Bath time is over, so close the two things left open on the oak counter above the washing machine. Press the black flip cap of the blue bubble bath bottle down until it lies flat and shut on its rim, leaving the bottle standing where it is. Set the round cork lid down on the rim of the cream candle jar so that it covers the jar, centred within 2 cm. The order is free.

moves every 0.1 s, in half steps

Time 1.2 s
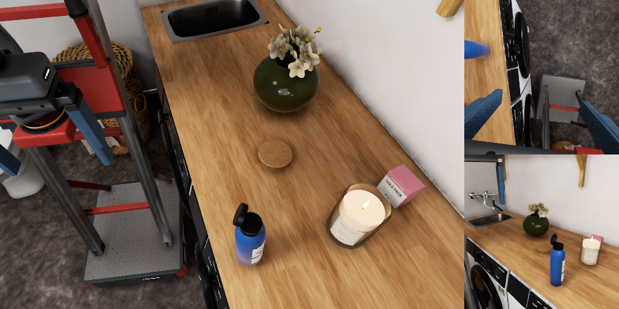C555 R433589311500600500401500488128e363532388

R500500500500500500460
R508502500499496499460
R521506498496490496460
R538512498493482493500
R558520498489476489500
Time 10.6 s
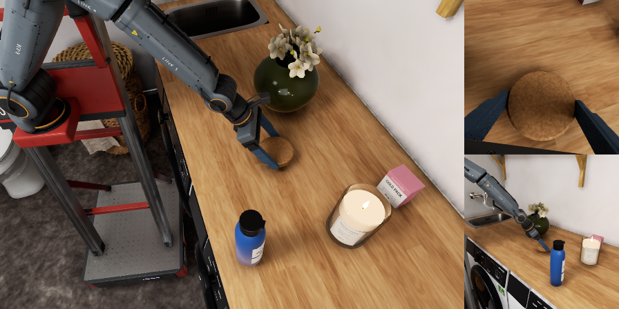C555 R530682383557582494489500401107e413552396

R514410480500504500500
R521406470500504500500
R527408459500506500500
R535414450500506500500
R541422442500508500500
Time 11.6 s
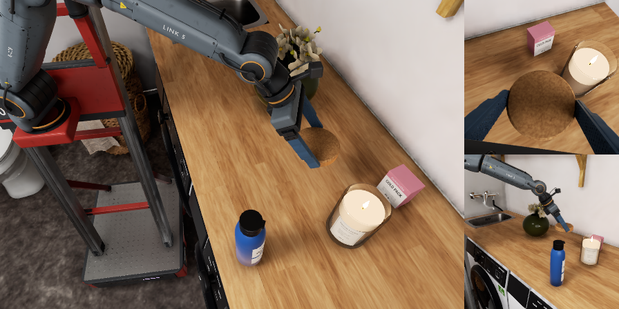C555 R550641355555582487477500403107e412552388

R558466416499508499500
R559472415499510499500
R562482415499510499500
R560490416500508497500
R556506423500506497500
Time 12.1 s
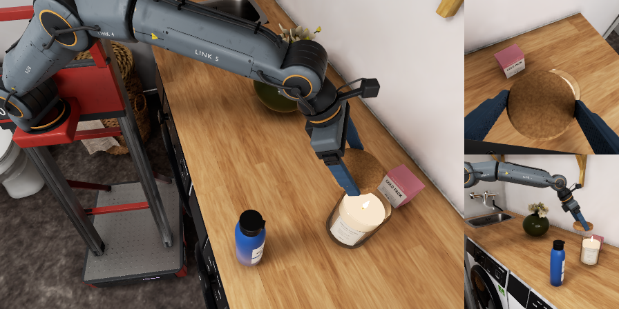C555 R566635332554583483469500405107e428570377

R548520435497506497500
R530524459
R513522482499502499500
R503510494
hold
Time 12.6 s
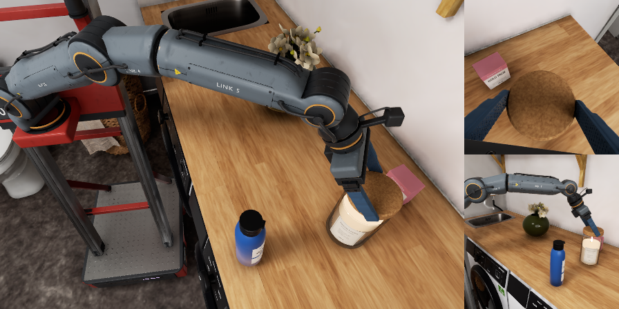C555 R573641322554582480466500406107e435584372

hold
hold
R499508501
R499514501
R499520501501500499500
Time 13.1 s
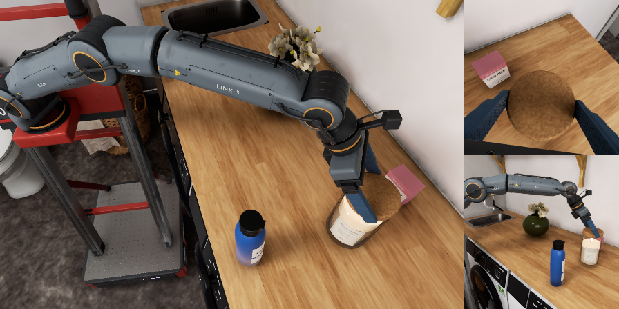C555 R573642323554582480466500406107e435583372

R499522501
R497518500
R500512500
R500510500
R500510500
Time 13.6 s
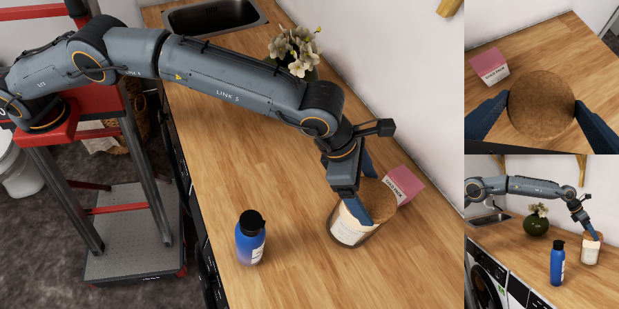C555 R573647323554582481466500406107e435583372

hold
hold
hold
R500500500500500500520
hold
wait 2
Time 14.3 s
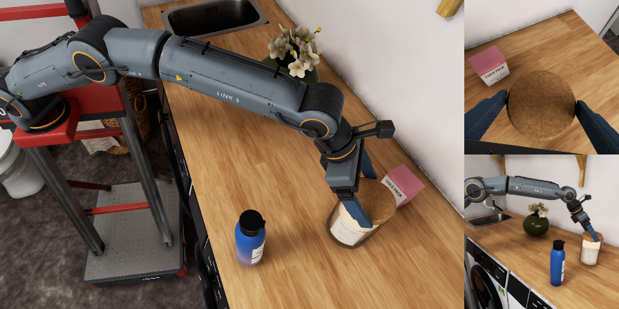C555 R573648323554582481466500406124e435583372

hold
hold
R497494500
R496484501
R489466503
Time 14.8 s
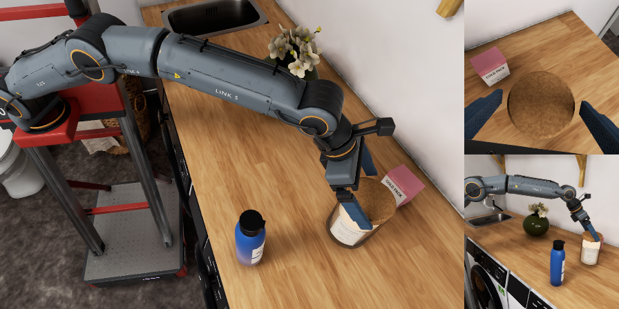C555 R572645323554582481466500406127e435582372

R483444506
R475428509
R466424511
R451430519
R434444524
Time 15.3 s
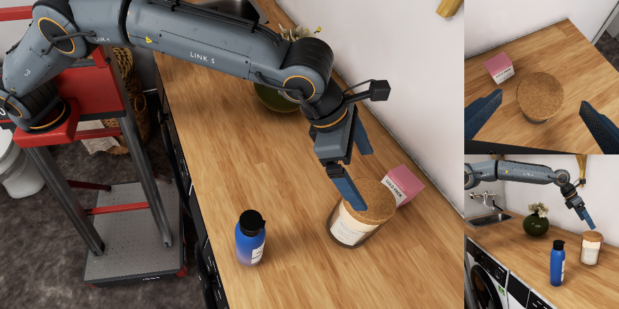C555 R562627326555582481466500406127e426569375

R425460527
R425474527
R438484523
R459490516
R479496507
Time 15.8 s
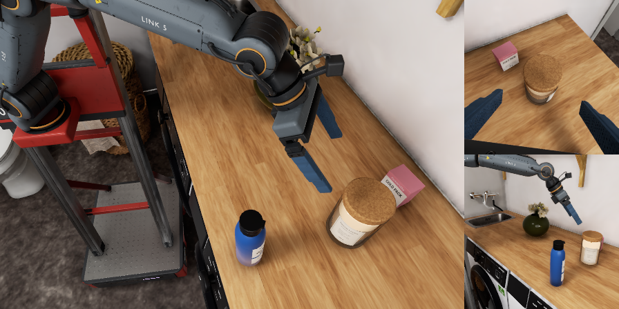C555 R546622332555581481466500406127e410552381

hold
hold
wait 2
R499500501
hold
hold
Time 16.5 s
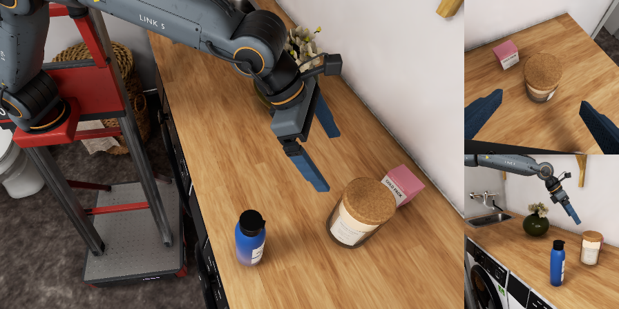C555 R546621332554582481466500406127e409551382

hold
hold
hold
hold
hold
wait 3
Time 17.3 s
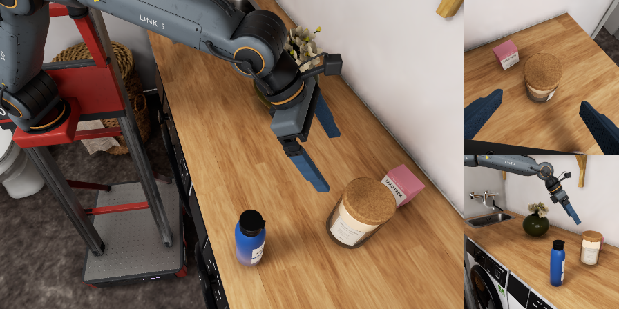C555 R546622332554582481466500406127e409551382

done
